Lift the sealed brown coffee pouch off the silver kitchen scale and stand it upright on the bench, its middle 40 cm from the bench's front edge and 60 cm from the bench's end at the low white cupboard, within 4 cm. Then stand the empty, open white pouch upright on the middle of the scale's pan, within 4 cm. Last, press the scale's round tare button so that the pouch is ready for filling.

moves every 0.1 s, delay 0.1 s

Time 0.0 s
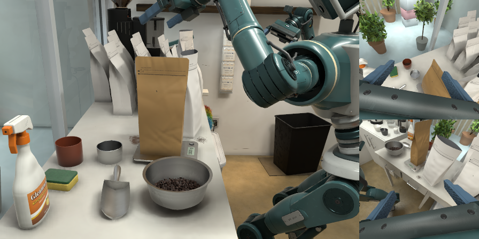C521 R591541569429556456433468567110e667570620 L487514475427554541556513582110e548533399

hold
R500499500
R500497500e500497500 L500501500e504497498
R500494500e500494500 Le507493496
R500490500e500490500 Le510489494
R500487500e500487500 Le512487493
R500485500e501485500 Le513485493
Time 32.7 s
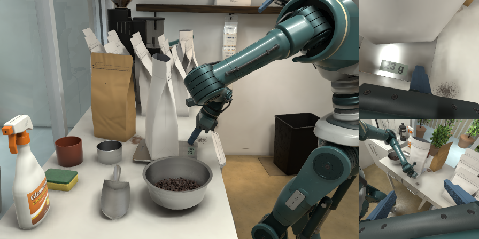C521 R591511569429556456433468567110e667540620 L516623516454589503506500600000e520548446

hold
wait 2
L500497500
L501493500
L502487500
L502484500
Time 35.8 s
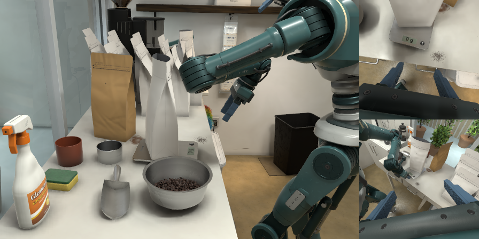C521 R591511569429556456433468567110e667540620 L545595513453588502505500600070e516545460

done
